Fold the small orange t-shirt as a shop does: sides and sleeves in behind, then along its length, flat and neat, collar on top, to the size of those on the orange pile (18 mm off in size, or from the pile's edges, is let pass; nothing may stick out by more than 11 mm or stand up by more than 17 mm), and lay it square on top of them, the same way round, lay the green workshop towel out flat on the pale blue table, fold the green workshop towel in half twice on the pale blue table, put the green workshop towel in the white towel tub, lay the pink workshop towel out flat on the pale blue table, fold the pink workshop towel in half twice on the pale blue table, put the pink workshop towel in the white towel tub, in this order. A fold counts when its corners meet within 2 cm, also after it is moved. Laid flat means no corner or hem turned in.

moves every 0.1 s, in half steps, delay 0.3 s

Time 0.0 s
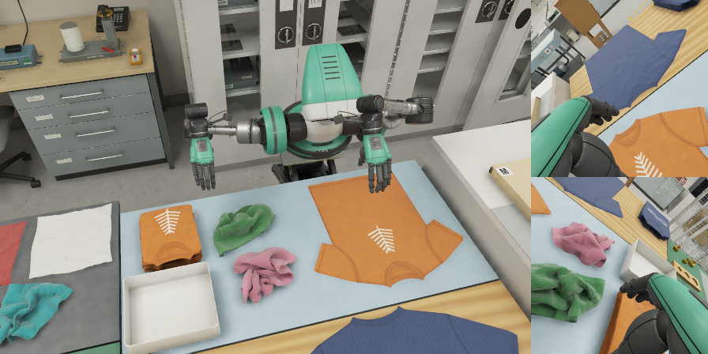C546 R451768516500600500519500402096t515488623i521606624m504606625r487607622l472604602e429781594 L578742488501600500482500598096t515512623i521394624m504394625r487393622l472396602e634733559

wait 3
R502502499499498498500
R506504498
R508506497501496497500e499508498
R508508497500496496500e500510494
R509510497500494494500e500516494
R513510495498492494500e500516494
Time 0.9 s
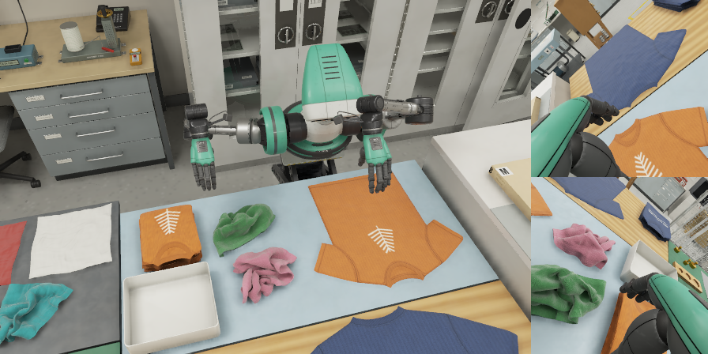C546 R452769516501600500520500402096t515488623i521606624m504606625r487607622l472604602e429781594 L578742488501600500481500598096t515512623i521394624m504394625r487393622l472396602e634733559

R515512494500492494500e500516494
R519512493500492494500e498516490 L501498502
R523514492499490492500e500516489
R526512490499488492500e501520487 Le500502500
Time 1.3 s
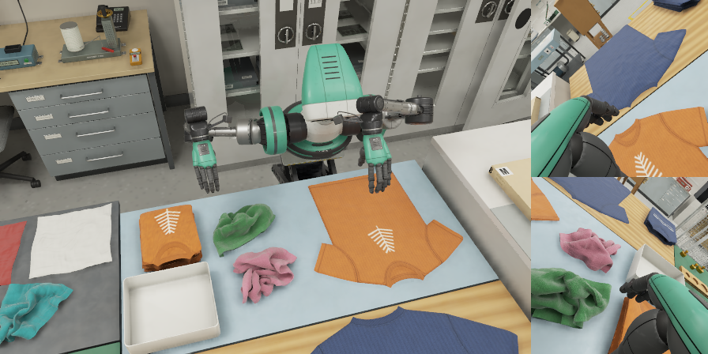C546 R455771515505600500525499403096t515488623i521606624m504606625r487607622l472604602e429784593 L578742488501600500482500598096t515512623i521394624m504394625r487393622l472396602e634733559

R529516491498486490500e503522486 L500500500
R531512491498484490500e503522484
R535514491498484490500e503522484
R541512489498482490500e503522480
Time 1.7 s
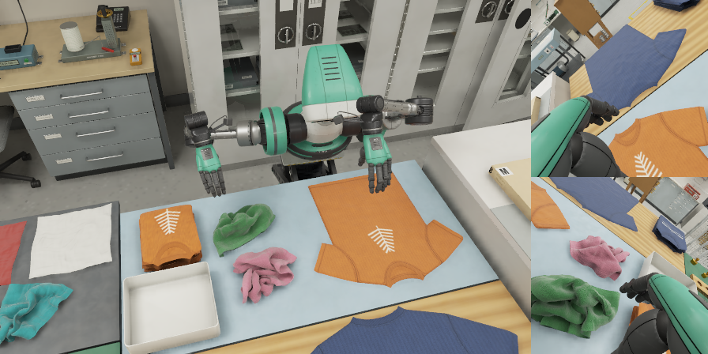C546 R460774513511599500532497405096t515488623i521606624m504606625r487607622l472604602e429788590 L578742488501600500481500598096t515512623i521394624m504394625r487393622l472396602e634733559

R545514488497482491500e504524477
R547508489496480489500e506522475
R552510491498478488500e506522475
R557504492496478489500e507518468
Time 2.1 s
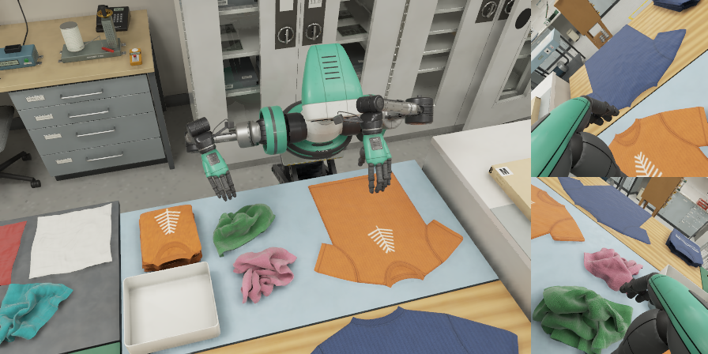C546 R468777511517598500543493410096t515488623i521606624m504606625r487607622l472604602e430792586 L578742488501600500481500598096t515512623i521394624m504394625r487393622l472396602e634733559

R560504495497476491500e507516468
R563502496497476491500e508514465
R565500497495474491500e508510465
R568498500495474493500e510510462
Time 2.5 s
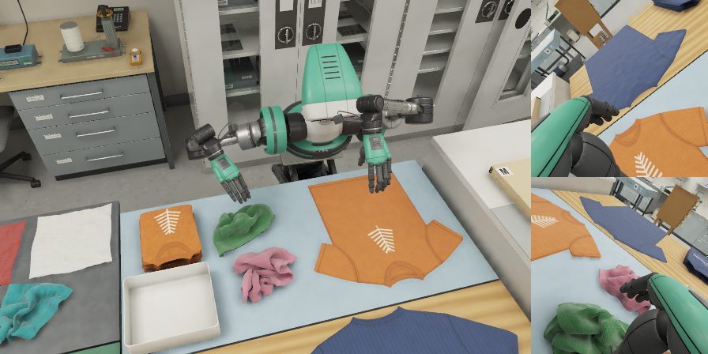C546 R480778509524597502556487418096t515488623i521606624m504606625r487607622l472604602e431796580 L578742488501600500481500598096t515512623i521394624m504394625r487393622l472396602e634733559

R570498504495472493500e511508460
R570494506495472493500e511502460
R572496510496472495500e510502462
R571492512496472495500e513496459
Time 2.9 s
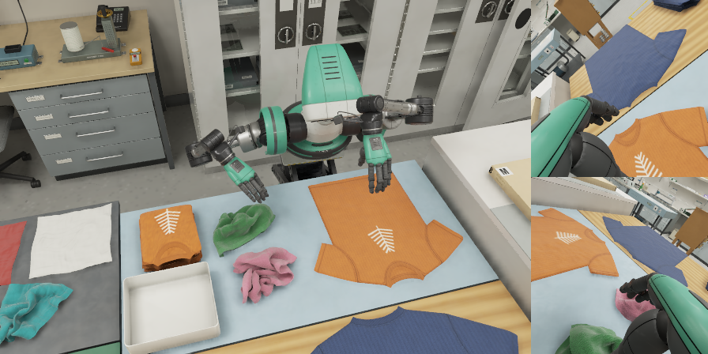C546 R493778509528596504569482430096t515488623i521606624m504606625r487607622l472604602e433797572 L578742488501600500481500598096t515512623i521394624m504394625r487393622l472396602e634733559

R570492517495472498500e511494462
R567492520495474498500e513492461
R566494523496474500500e512488464
R565494525496474500500e514486463
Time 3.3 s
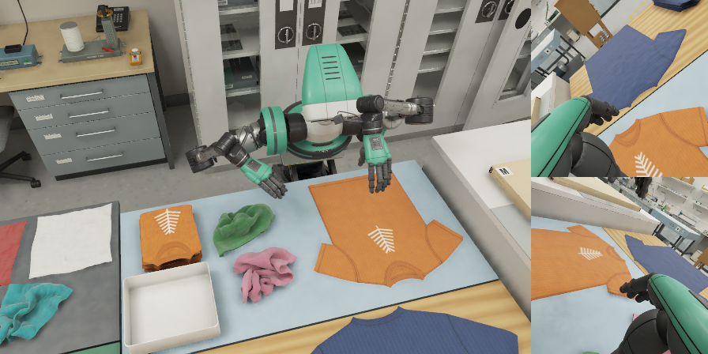C546 R508777512530595507581478446096t515488623i521606624m504606625r487607622l472604602e435796564 L578742488501600500481500598096t515512623i521394624m504394625r487393622l472396602e634733559

R561496527496474501500e510482469
R555498529497476503500e510478471
R552498530497478503500e509474473
R550500531497480503500e509470478
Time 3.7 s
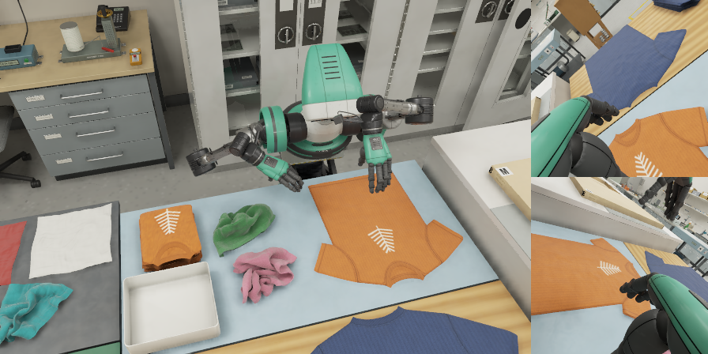C546 R520776517527596509590478462096t515488623i521606624m504606625r487607622l472604602e437793557 L578742488501600500481500598096t515512623i521394624m504394625r487393622l472396602e634733559

R545504530498480505500e508470480
R539504530498482507500e506468483
R534506530498484507500e507468485
R529506528498486507500e503468490
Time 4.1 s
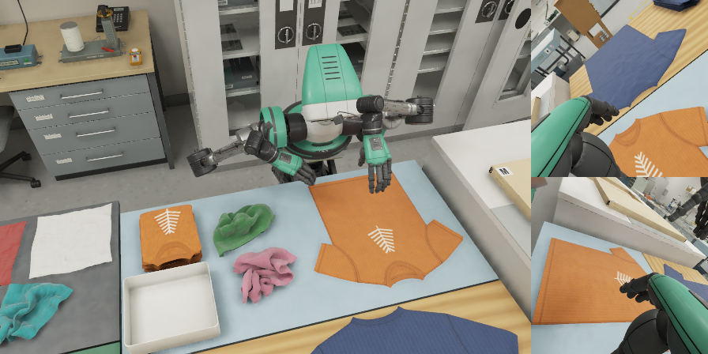C546 R530776522522597511595481476096t515488623i521606624m504606625r487607622l472604602e439787552 L578742488501600500481500598096t515512623i521394624m504394625r487393622l472396602e634733559

R526506524498486507500e500464496
R522510526498488507500e501468497
R519510523500490506500e500470500
R517512522500492506500e502472499
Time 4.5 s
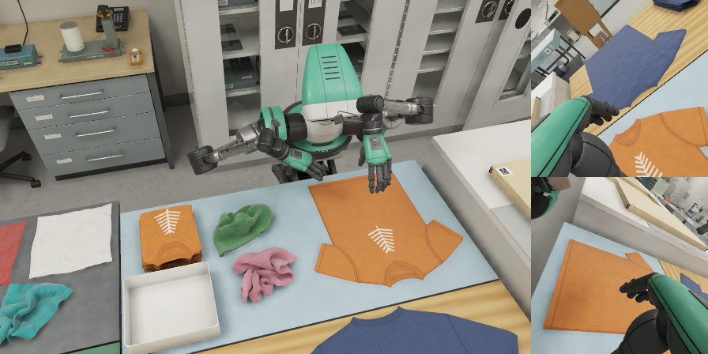C546 R536778528515598512598486487096t515488623i521606624m504606625r487607622l472604602e440780550 L578742488501600500481500598096t515512623i521394624m504394625r487393622l472396602e634733559

R513510519500494506500e501470502
R511512517500494506500e500470504
R507510514500494506500e500472504
R506510515500496506500e498476505
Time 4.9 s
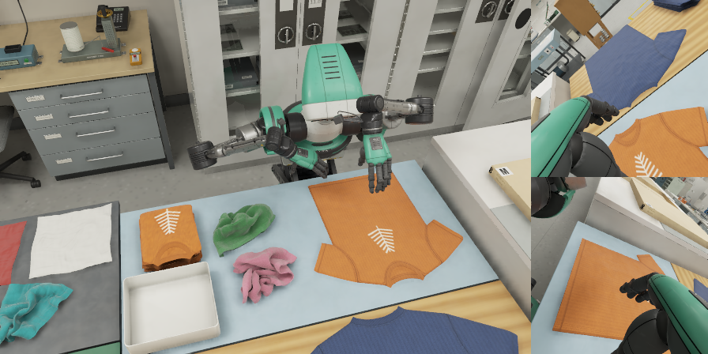C546 R539780533510599513599491493096t515488623i521606624m504606625r487607622l472604602e441775549 L578742488501600500481500598096t515512623i521394624m504394625r487393622l472396602e634733559

R505508513502498506500e498480505
R503508509501498504500e498480507 Le501494502
R502508510501498504500e499484509
R499510509e498486511
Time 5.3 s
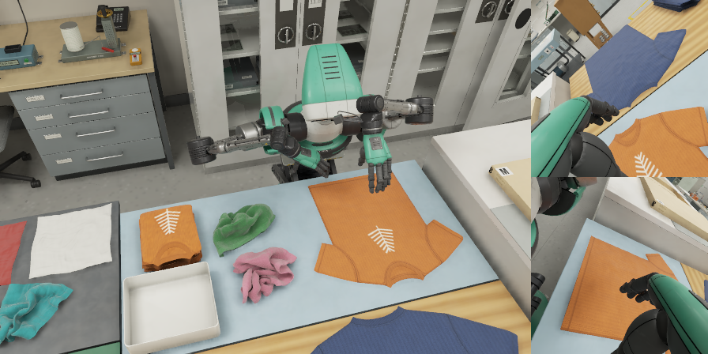C546 R540782535505599513600495496096t515488623i521606624m504606625r487607622l472604602e441769550 L578742488501600500482500598096t515512623i521394624m504394625r487393622l472396602e634733559

R500506506501500504500e500486506
R500504504e502486506
R500504506501500502500e500488506
R500504504501500502500e498490507
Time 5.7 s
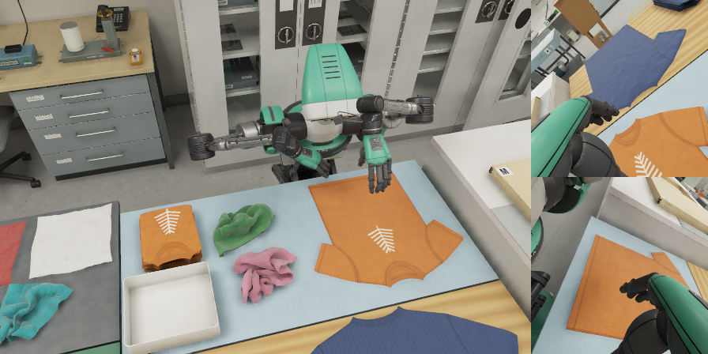C546 R540784537503599514600498497096t515488623i521606624m504606625r487607622l472604602e440766552 L578742488501600500481500598096t515512623i521394624m504394625r487393622l472396602e634733559

R500504504e500492504
Re498494505
R499500503
hold
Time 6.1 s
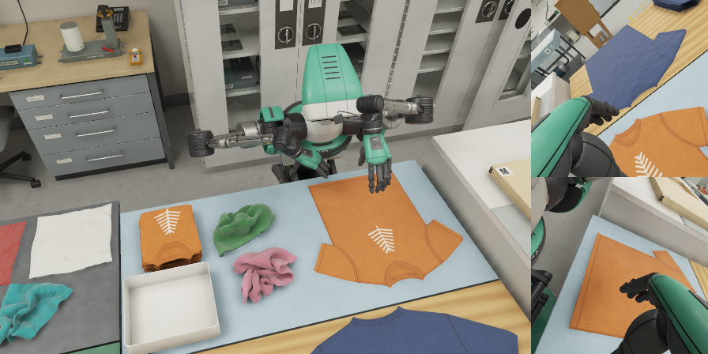C546 R540785538501599515600499497096t515488623i521606624m504606625r487607622l472604602e440764553 L578742488501600500481500598096t515512623i521394624m504394625r487393622l472396602e634733559

hold
hold
R503502501m500499500 L501506497500504500500r500501500
R506504504501498502500m500499500r500498500l500499501 L502512493499510498500r500502500l500501501
R508508505t500506502i500497501m500499500 L503522486499516496500t500494502i500503501m500502500
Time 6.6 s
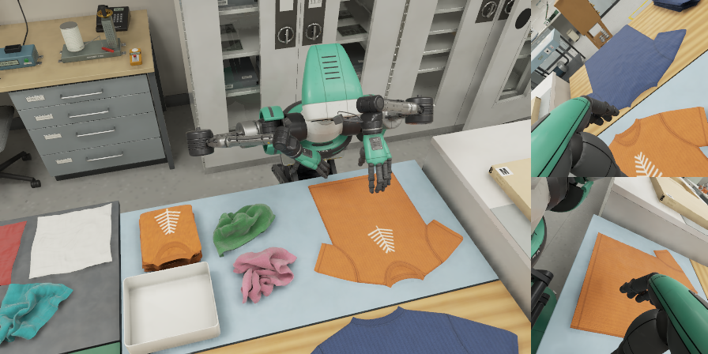C546 R540785538501599515600499497096t515488623i521606624m504606625r487607622l472604602e440764554 L578742488501600500481500598096t515512623i521394624m504394625r487393622l472396602e634733559

R510510505498496501500t500502501i500498501m500498500 L506528481497520497500t500498501i500502501r500502500
R513510506497496499500t500506502i500497501m500497500r500498500l500499501 L507536478497524497500t500493502i500504501m500502500l500501501
R515510507497494499500t500501500i500497500r500498500 L506538476497526497500t500499500m500503500r500502500
R516512509500494500500t500503501i500499500m500499500r500498500l500498501 L506540475497528497500t500497501i500499500m500501500r500502500l500502501
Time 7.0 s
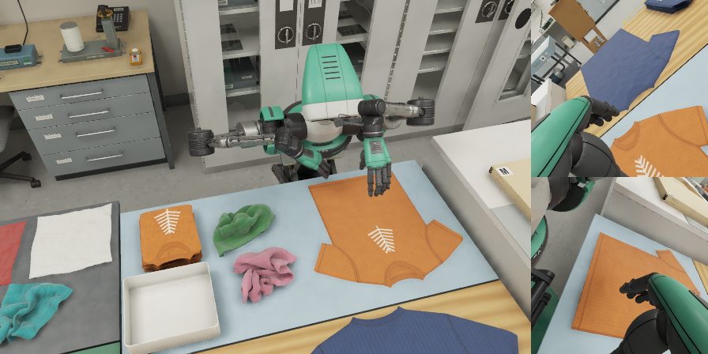C546 R542787539500599515600500499096t515491624i521604625m504605625r488605622l472603603e441763553 L579746486502600499491501600096t515509624i521396625m504395625r488396622l472397603e637736558

R516514509500494500500t500510502i500497501m500498501r500497500l500498501 L506540475497528497500t500490502i500501500m500503500r500503500l500502501
R515512507500496500500t500501500i500502499m500497500 L507540474496528495500t500500499i500498499m500503500
R514512508498496501500t500507501i500501500r500497500l500499500 L506540476498528494500t500493501i500499500r500503500l500501500
R514512508498496501500t500496499i500505499m500499500 L506540476499528496500t500505498i500493498m500502500
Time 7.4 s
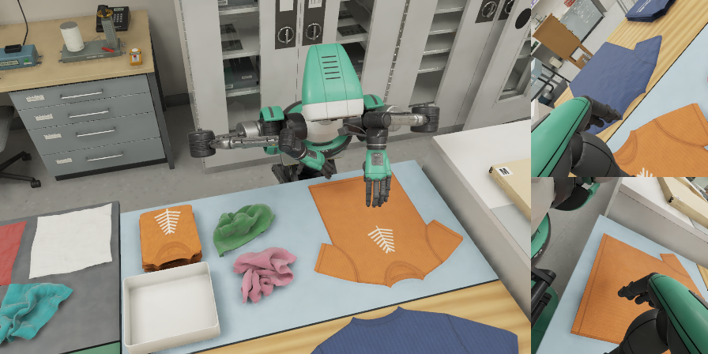C546 R545789540500599514600500503089t515496625i521597627m504602625r488602622l472599605e442763550 L580754481504600496510503599089t515504625i521402627m504398625r488398622l472401605e642742556

R514512508499494498500t500499499i500502499m500497500r500497500l499500500 L506540475497528497500t500501499i500497498m500504500r500503500l499500500e518526496
R515512507i500501499l499502499 L507542474497528497500i500501499l499498499
R516512509500496500500t500501499i500501499m500496500r500497500l499501500 L507542474496528495500t500499500i500504500m500503500r500503500l499499500
R516512509498496501500 L508540476497528497500t500497500i500501500m500501500
